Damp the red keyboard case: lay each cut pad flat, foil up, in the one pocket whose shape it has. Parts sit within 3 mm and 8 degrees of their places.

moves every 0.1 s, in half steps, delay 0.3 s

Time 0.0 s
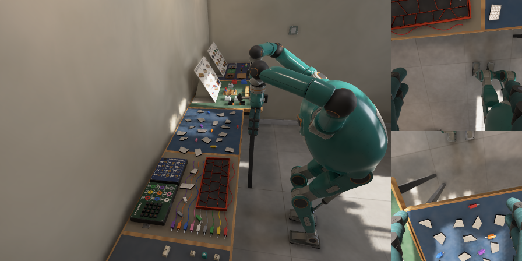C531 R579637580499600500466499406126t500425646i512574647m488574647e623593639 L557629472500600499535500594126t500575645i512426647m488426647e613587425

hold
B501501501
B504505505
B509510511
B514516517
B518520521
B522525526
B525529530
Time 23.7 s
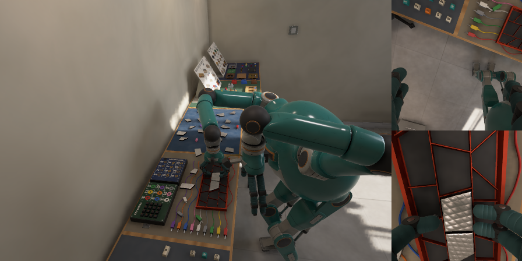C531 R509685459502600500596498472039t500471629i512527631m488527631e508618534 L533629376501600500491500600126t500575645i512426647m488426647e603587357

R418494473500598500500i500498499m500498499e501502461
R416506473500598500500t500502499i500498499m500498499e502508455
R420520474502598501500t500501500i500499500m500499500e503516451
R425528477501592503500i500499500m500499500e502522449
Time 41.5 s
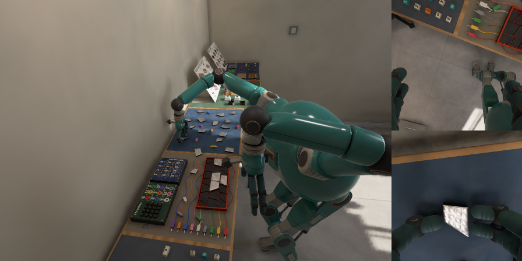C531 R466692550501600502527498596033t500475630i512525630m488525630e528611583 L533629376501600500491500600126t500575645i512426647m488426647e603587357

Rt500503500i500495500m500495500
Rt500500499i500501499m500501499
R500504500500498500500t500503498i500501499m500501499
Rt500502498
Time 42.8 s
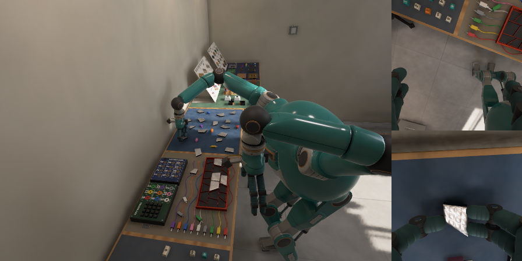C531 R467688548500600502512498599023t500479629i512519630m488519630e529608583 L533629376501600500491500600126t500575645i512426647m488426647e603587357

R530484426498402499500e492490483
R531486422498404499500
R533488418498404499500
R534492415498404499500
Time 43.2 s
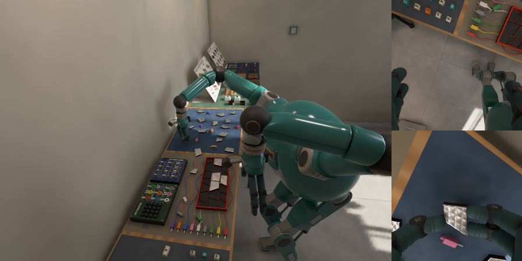C531 R472683536499600502444498583023t500479629i512519630m488519630e528606581 L533629376501600500491500600126t500575645i512426647m488426647e603587357

R535494413498406499500e477494462
R536494411498406499500e477492457
R537494409498406499500e473498451
R538496407498408499500e472502449
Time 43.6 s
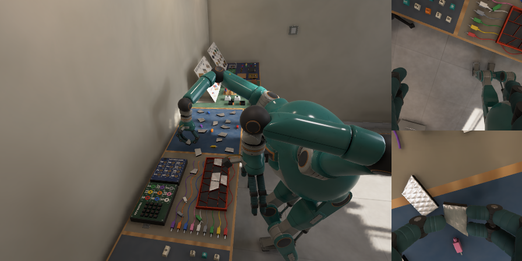C531 R479681518498600500403498526023t500479629i512519630m488519630e524605575 L533629376501600500491501600126t500575645i512426647m488426647e603587357

R538498407498408499500e472502442
R538498405498408499500e473502436
R538498405498410499500e474506434
R538500405498410499500e475508431
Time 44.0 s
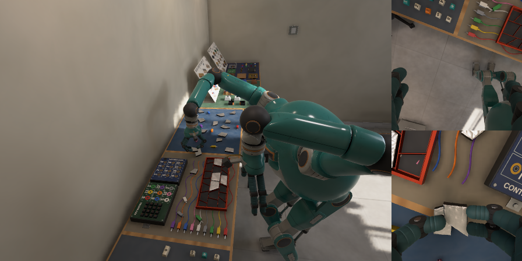C531 R488680498498600499409498458023t500479629i512519630m488519630e518605563 L533629376501600500491501600126t500575645i512426647m488426647e603587357

R538502405500408500500e478510425
R538500405500408500500e481512422
R538502407498408499500e485516419
R538504407498408499500
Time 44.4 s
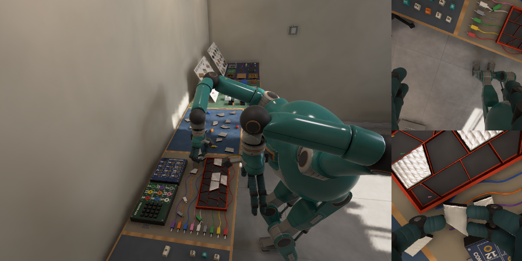C531 R496679478499600498456498410023t500479629i512519630m488519630e513606548 L533629376501600499491501600126t500575645i512426647m488426647e603587357

R537506409498406499500
R536506411498406499500
R535506413498406499500e503522416
R534510415497404501500e509518417
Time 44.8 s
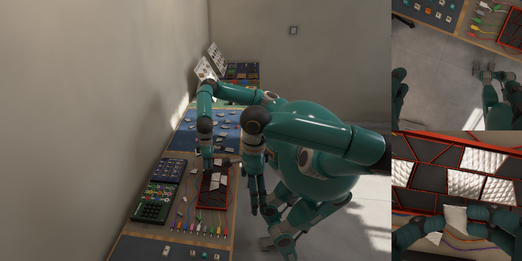C531 R504680458501600499523498403023t500479629i512519630m488519630e510611530 L533629376501600499491501600126t500575645i512426647m488426647e603587357

R532512420497402501500e512524420
R529518432498406499500e512532431
R520520452498430499500e510526452
R511518474499458502500
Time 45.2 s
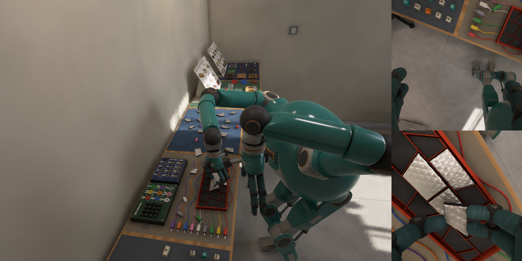C531 R512682439502600499581498441023t500479629i512519630m488519630e512616512 L533629376501600499491501600126t500575645i512426647m488426647e603587357

R504510491499480502500
hold
hold
hold
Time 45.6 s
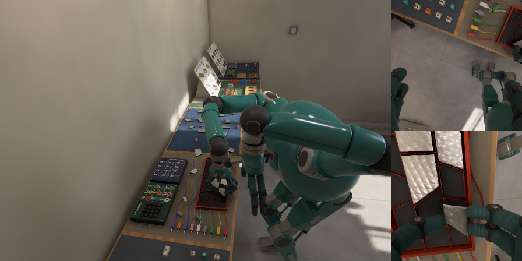C531 R516686430502600500598498482023t500479629i512519630m488519630e513620505 L533629376501600500491501600126t500575645i512426647m488426647e603587357

hold
R500506500
R500514500500498500500
R502516501
R502514501t500502499i500498500m500497499
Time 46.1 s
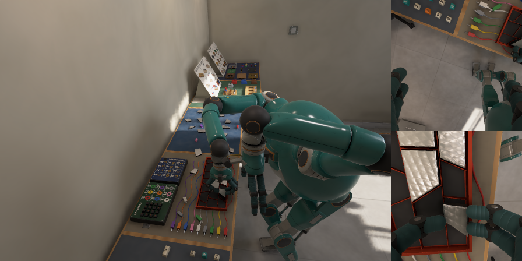C531 R516686430502600500599498483023t500479629i512519630m488519630e513620505 L533629376501600500491500600126t500575645i512426647m488426647e603587357

Rt500501500i500499500m500499500
R501504498t500499500i500501500m500501500
Rt500498500i500503500m500503500
Rt500497500i500504500
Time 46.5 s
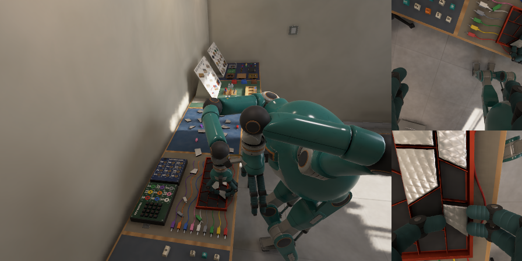C531 R516689430502600500599498484023t500479629i512519630m488519631e513622505 L533629376501600500491500600126t500575645i512426647m488426647e603587357

Rm500503500
Rm500502500
hold
Rm500501500
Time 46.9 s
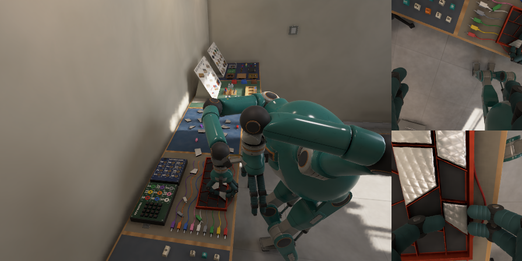C531 R516689430502600500599498484028t500476629i512522630m488521631e513622504 L533629376501600500491500600126t500575645i512426647m488426647e603587357

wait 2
R499484506500508500500t500494500i500506500m500506500
R496468520500522500500
R493460558500546500500e488464558
R490464596500564500500t500498500e483458595
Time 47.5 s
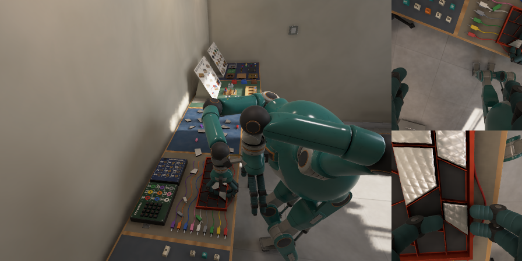C531 R516688430502600500598498482032t500474629i512524631m488524631e513621505 L533629376501600500491500600126t500575645i512426647m488426647e603587357

R487472621500568500500m500501500e486458618
R486480629501566498500e494468626
R485486631503562499500e503476630
R485492633503558499500e514484630
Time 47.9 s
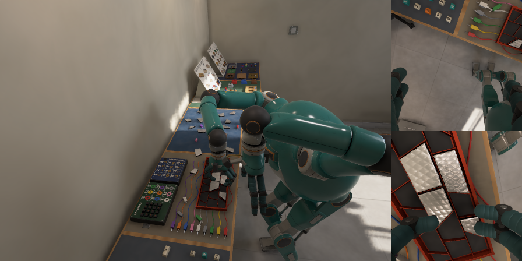C531 R514681448501600498583498444042t500469629i512529631m488529631e510613524 L533629376500600500491500600126t500575645i512426647m488426647e603587357

R485494633503554499500e525484628
R486496633503552499500
R486496633502550501500
R486498635500550500500
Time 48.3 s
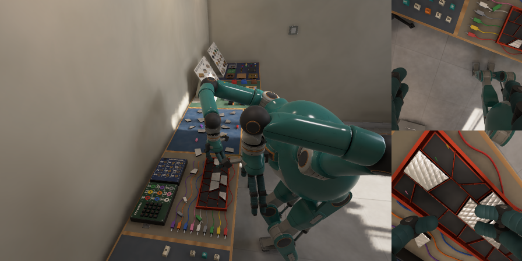C531 R511679477501600498551498414042t500469629i512529631m488529631e513609552 L533629376501600500491500600126t500575645i512426647m488426647e603587357

R484498634501550498500e570504617
R486500635503548499500e579502606
R486500633502548501500e585506595
R485500633502548501500
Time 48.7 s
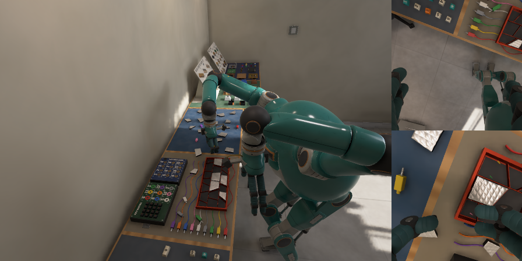C531 R507678506500600497516497401042t500469629i512529631m488529631e525610579 L533629376501600500491500600126t500575645i512426647m488426647e603587357

R485502633503548499500
R486504635503548499500
R486504633502548501500
R486504633502548501500
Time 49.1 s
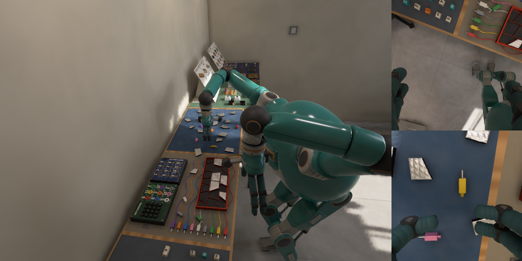C531 R504678534500600498480498402042t500469629i512529631m488529631e544612599 L533629376500600500491500600126t500575645i512426647m488426647e603587357

R485506633502550501500
R485508633503552499500
R485508633503552499500
R485510631502554501500
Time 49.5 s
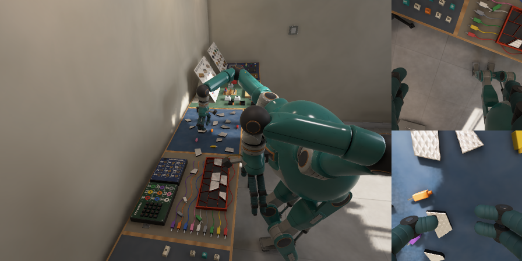C531 R501679563499600498446497416042t500469629i512529631m488529631e562616608 L533629376501600500491500600126t500575645i512426647m488426647e603587357

R486516629502558501500
R487522621502558501500
R491524587502544501500
R495524548502528501500
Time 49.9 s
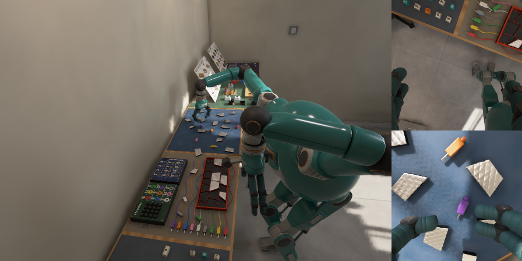C531 R498682592499600498417498444042t500469629i512529631m488529631e571617611 L533629376501600500491500600126t500575645i512426647m488426647e603587357

R497516518502514501500
hold
hold
hold
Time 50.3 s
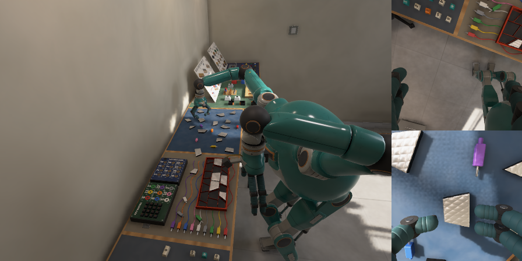C531 R496686605499600499406498466042t500469629i512529631m488529631e571617611 L533629376501600500491500600126t500575645i512426647m488426647e603587357

hold
hold
R498498499
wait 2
R501500498
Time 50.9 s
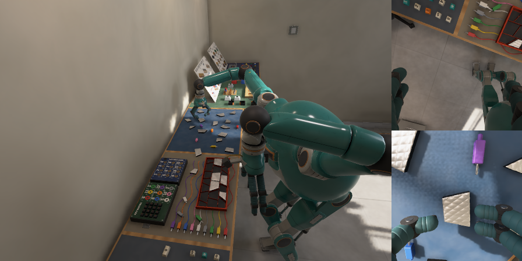C531 R496686605498600500406498466042t500469629i512529631m488529631e571617611 L533629376501600500491500600126t500575645i512426647m488426647e603587357

hold
R500502500
R499512502
R499524502
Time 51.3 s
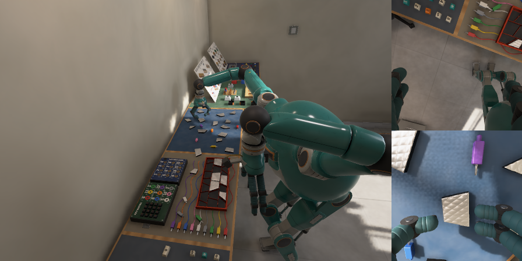C531 R496686605498600500406498466042t500469629i512529631m488529631e571617611 L533629376501600500491500600126t500575645i512426647m488426647e603587357

R500528500
R500524500
R500514500
hold
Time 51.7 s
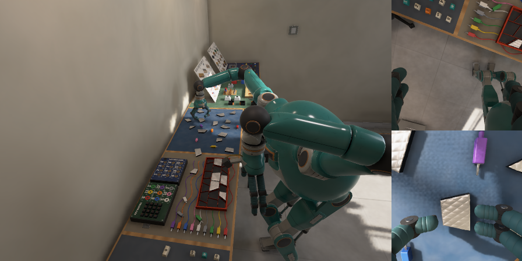C531 R496690605498600500406498466042t500469629i512529631m488529631e570617611 L533629376501600500491500600126t500575645i512426647m488426647e603587357

hold
Rt500505500i500496500m500496500
Rt500506500i500495500m500495500
Ri500495500m500495500
Rt500498500i500495500m500495500
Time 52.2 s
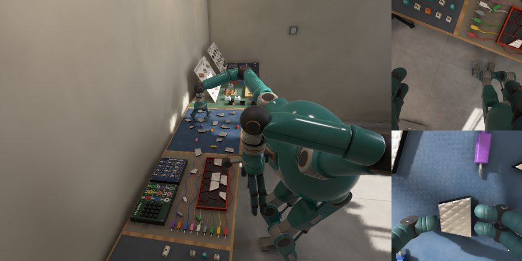C531 R496692605498600500406498466042t500470629i512529631m488529631e570617611 L533629376501600500491500600126t500575645i512426647m488426647e603587357

Rt500498500i500499500m500499500
Rt500501499i500499499m500499499
Rt500504499i500498499m500497499
Rt500504499i500497499
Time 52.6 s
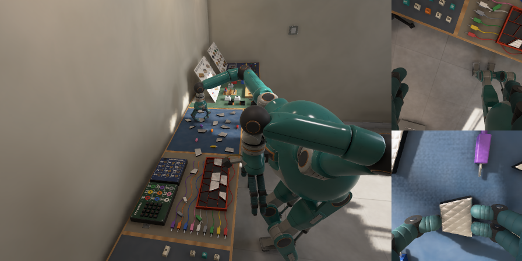C531 R496692605498600500406498466034t500472630i512523631m488523631e570617611 L533629376501600500491500600126t500575645i512426647m488426647e603587357

hold
Rt500504499
hold
R500498500
R501484494500502500500
R502468481500506500500
R506458441499510502500
R511456398499516502500
R516466376500518500500
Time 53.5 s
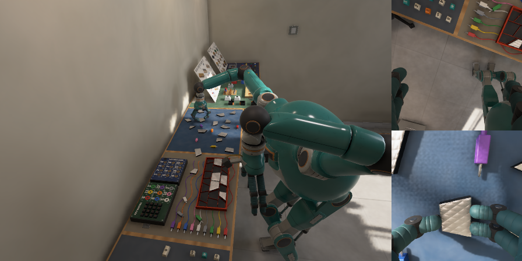C531 R496690604498600500406498467032t500474630i512523630m488523631e570617611 L533629376501600500491500600126t500575645i512426647m488426647e603587357

R517478370501516498500
R515486369498514499500
R515490369498514499500
R515494367498514499500
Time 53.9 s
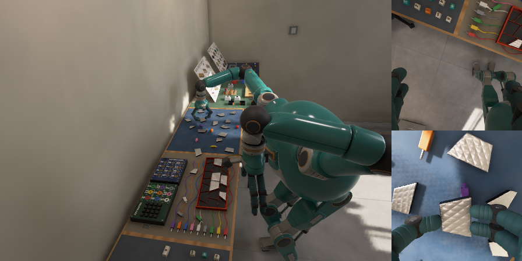C531 R499682582498600500403498478032t500474630i512523630m488523631e568616610 L533629376501600500491500600126t500575645i512426647m488426647e603587357

R515496367500512500500e425492468
R515496367500512500500
R515496367498514499500
R517500368498514499500
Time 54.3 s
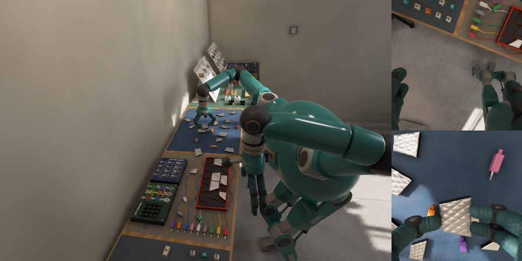C531 R502680554498600500401498487032t500474630i512523630m488523631e554616605 L533629376501600499491501600126t500575645i512426647m488426647e603587357

R515500369497512501500
R515502369497512501500e410490409
R515504367498514499500e415488398
R517506368500514500500e421492386
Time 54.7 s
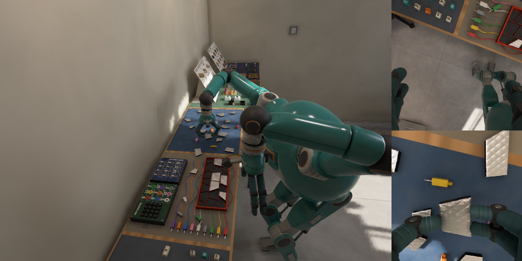C531 R506679525498600501400498496032t500474630i512523630m488523631e534614591 L533629376501600499491501600126t500575645i512426647m488426647e603587357

R517510368500514500500e431496377
R515514367497514501500e444498376
R516520376497514501500
R512522411498510499500
